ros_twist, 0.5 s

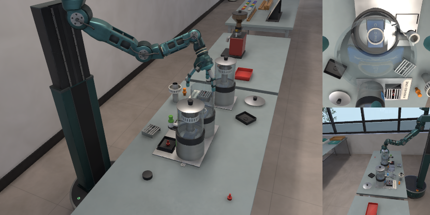R 563 325 321, -1 1 -100, -95 30 1, 140, tips 0 -78 152, 68 39 152, -68 39 152. Base. Camera 1209 -819 1008, -54 65 -54, 79 61 -5

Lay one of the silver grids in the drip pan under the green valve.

twist: {linear: {x: 0.000, y: 0.001, z: 0.005}, angular: {x: 0.00, y: 0.00, z: 0.00}}
gripper: {position: 0.112}
thumb: {thumb_x: 0.000, thumb_y: 0.058, thumb_z: 0.008}
index: {index_x: -0.017, index_y: -0.010, index_z: 0.000}
middle: {middle_x: 0.016, middle_y: -0.009, middle_z: 0.000}
cmd_vel: {linear: {x: 0.000, y: 0.000}, angular: {z: 0.000}}
